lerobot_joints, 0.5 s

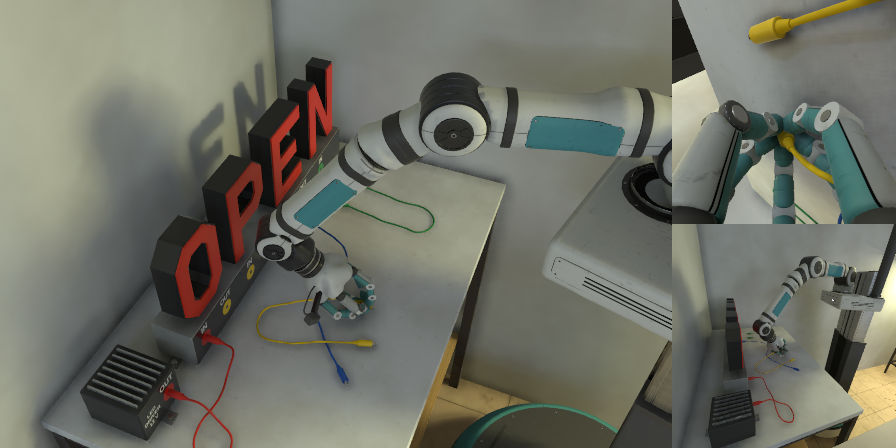R joints -32 80 60 -4 80 68, 474 244 29, -51 -40 -76, 78 -60 -21, 8, tips 0 -12 143, 12 -5 143, 6 10 142, -7 9 142, -12 -4 143. Torso joints 883. Base. Camera -34 977 1117, 44 -56 -70, -78 -62 0
{"j1.pos": -32.4, "j2.pos": 80.4, "j3.pos": 60.4, "j4.pos": -3.8, "j5.pos": 79.6, "j6.pos": 67.8, "grip.pos": 5, "thumb_x.pos": 0.0, "thumb_y.pos": -12.3, "thumb_z.pos": 142.9, "index_x.pos": 11.6, "index_y.pos": -4.8, "index_z.pos": 142.7, "middle_x.pos": 6.3, "middle_y.pos": 10.2, "middle_z.pos": 142.5, "ring_x.pos": -6.8, "ring_y.pos": 9.2, "ring_z.pos": 142.2, "little_x.pos": -11.5, "little_y.pos": -3.8, "little_z.pos": 142.5, "t1.pos": 882.5, "forward.pos": 0.0, "left.pos": 0.0, "turn_left.pos": 0.0}

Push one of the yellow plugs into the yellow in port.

{"j1.pos": -33.0, "j2.pos": 70.6, "j3.pos": 72.8, "j4.pos": -5.4, "j5.pos": 69.8, "j6.pos": 59.4, "grip.pos": 0, "thumb_x.pos": 0.0, "thumb_y.pos": -5.3, "thumb_z.pos": 138.9, "index_x.pos": -0.4, "index_y.pos": 0.2, "index_z.pos": 134.8, "middle_x.pos": -0.2, "middle_y.pos": 0.0, "middle_z.pos": 135.4, "ring_x.pos": 0.2, "ring_y.pos": 0.2, "ring_z.pos": 135.2, "little_x.pos": -0.5, "little_y.pos": 0.2, "little_z.pos": 135.5, "t1.pos": 882.6, "forward.pos": 0.2, "left.pos": 0.0, "turn_left.pos": 0.0}
